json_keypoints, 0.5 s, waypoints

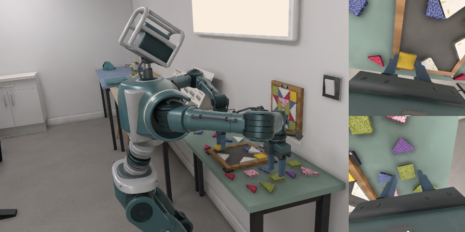R 440 -262 38, 0 0 -100, 3 -100 0, 54. L 348 45 49, 0 0 -100, -6 -100 0, 43. Base. Camera -208 -1240 628, 25 92 -29, 96 -28 -8
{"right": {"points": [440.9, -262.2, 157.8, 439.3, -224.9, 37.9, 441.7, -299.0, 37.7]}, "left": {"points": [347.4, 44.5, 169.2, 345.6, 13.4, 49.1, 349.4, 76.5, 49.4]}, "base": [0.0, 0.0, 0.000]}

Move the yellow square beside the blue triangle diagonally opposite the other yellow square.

{"right": {"points": [441.4, -262.2, 157.7, 439.8, -224.8, 37.8, 441.6, -299.0, 37.5]}, "left": {"points": [343.2, 44.5, 165.5, 343.4, 17.7, 45.4, 343.6, 72.2, 45.6]}, "base": [-0.5, 0.1, 0.000]}
